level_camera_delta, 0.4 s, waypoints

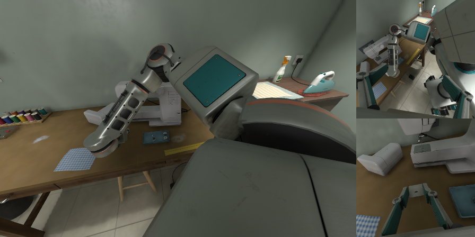R -307 456 478, -19 57 80, 97 0 23, 40. L -217 -28 -2, 50 62 60, 61 24 -75, 144. Camera 520, 0 61 80, 100 0 0

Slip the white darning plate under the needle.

R512446614500517500496 L500500500
